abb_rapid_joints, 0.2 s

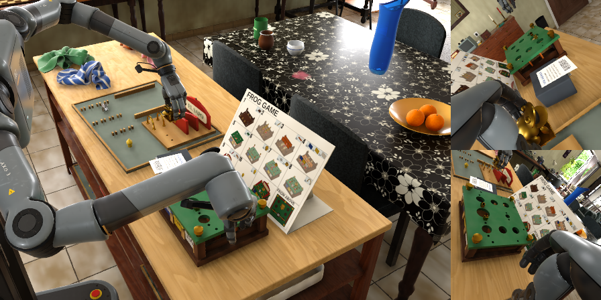R joints 17 61 -1 87 91 -82 -53, 553 -434 242, 0 0 -100, 54 84 0, 33, tips 16 22 123, 26 71 124, 6 71 124, -13 40 67. L joints 53 77 -71 98 118 -44 -58, 546 266 159, 0 0 -100, -30 95 0, 44, tips 16 -15 123, 26 -75 125, 6 -76 124, -13 -42 56. Torso joints 765. Base. Camera 326 -1125 983, 23 78 -58, 96 -29 -1
T_ROB_R: MoveAbsJ [17.2,61.2,-1.1,87.0,91.2,-81.6,-52.8], vmax, fine, tool0;
T_ROB_R: g_MoveTo 33.3;
T_ROB_R: Set_thumb [16.5,21.6,123.2];
T_ROB_R: Set_index [25.8,71.4,124.4];
T_ROB_R: Set_middle [5.6,71.4,124.3];
T_ROB_R: Set_ring [-13.1,40.1,66.5];
T_ROB_L: MoveAbsJ [53.4,76.7,-71.0,98.2,117.7,-44.0,-57.9], vmax, fine, tool0;
T_ROB_L: g_MoveTo 43.9;
T_ROB_L: Set_thumb [16.5,-15.1,123.4];
T_ROB_L: Set_index [26.1,-74.8,124.7];
T_ROB_L: Set_middle [5.6,-76.1,124.3];
T_ROB_L: Set_ring [-13.5,-41.8,56.4];
Set_torso [765.3];
Set_base [0.0,0.0,0.0];

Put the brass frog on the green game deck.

T_ROB_R: MoveAbsJ [17.0,61.1,-1.1,87.0,91.1,-81.3,-52.9], vmax, fine, tool0;
T_ROB_R: Set_thumb [16.2,21.7,123.3];
T_ROB_R: Set_index [26.0,72.0,124.5];
T_ROB_R: Set_middle [5.6,71.5,124.3];
T_ROB_R: Set_ring [-13.3,40.2,66.0];
T_ROB_L: MoveAbsJ [56.4,72.4,-72.9,100.4,111.5,-41.9,-49.0], vmax, fine, tool0;
T_ROB_L: g_MoveTo 29.0;
T_ROB_L: Set_thumb [18.4,-35.4,119.5];
T_ROB_L: Set_index [25.1,-64.5,123.5];
T_ROB_L: Set_middle [5.6,-66.6,122.1];
T_ROB_L: Set_ring [-13.3,-41.9,56.3];
Set_torso [767.8];
